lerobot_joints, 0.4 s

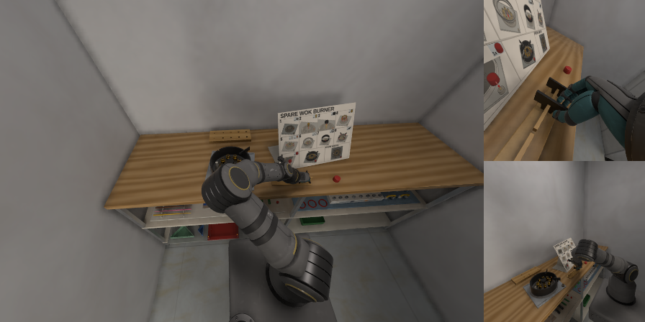R joints -58 55 -67 129 14 14 97, 428 -152 44, 33 -12 -94, -11 -99 9, 15, tips 13 25 104, 20 53 105, 5 53 105. Torso joints 525. Base. Camera 17 153 694, 65 -5 -76, -7 -100 0
{"j1.pos": -58.4, "j2.pos": 54.8, "j3.pos": -67.3, "j4.pos": 129.3, "j5.pos": 14.1, "j6.pos": 14.3, "j7.pos": 97.1, "grip.pos": 18, "thumb_x.pos": 12.6, "thumb_y.pos": 25.5, "thumb_z.pos": 104.2, "index_x.pos": 19.5, "index_y.pos": 52.8, "index_z.pos": 105.4, "middle_x.pos": 5.2, "middle_y.pos": 52.8, "middle_z.pos": 105.4, "t1.pos": 525.4, "forward.pos": 0.0, "left.pos": 0.0, "turn_left.pos": 0.0}

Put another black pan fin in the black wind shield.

{"j1.pos": -58.4, "j2.pos": 54.8, "j3.pos": -67.3, "j4.pos": 129.3, "j5.pos": 14.1, "j6.pos": 14.3, "j7.pos": 97.1, "grip.pos": 5, "thumb_x.pos": 12.6, "thumb_y.pos": 30.5, "thumb_z.pos": 104.2, "index_x.pos": 19.5, "index_y.pos": 47.8, "index_z.pos": 105.4, "middle_x.pos": 5.2, "middle_y.pos": 45.8, "middle_z.pos": 105.5, "t1.pos": 525.4, "forward.pos": 0.0, "left.pos": 0.2, "turn_left.pos": 0.0}
